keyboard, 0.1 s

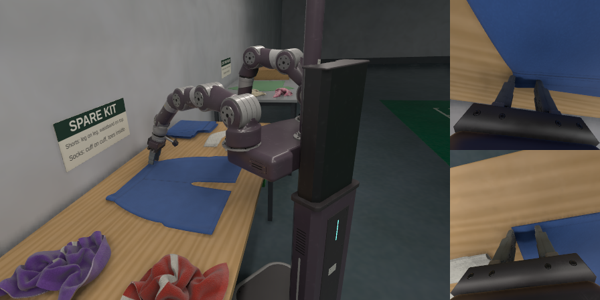R 63 585 1340, -1 100 1, -24 0 -97, 41. L -391 580 1329, -34 94 10, -29 0 -96, 41. Base. Camera 1401, -2 38 93, 100 5 0

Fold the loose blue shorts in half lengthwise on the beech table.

R> f1 L> f1
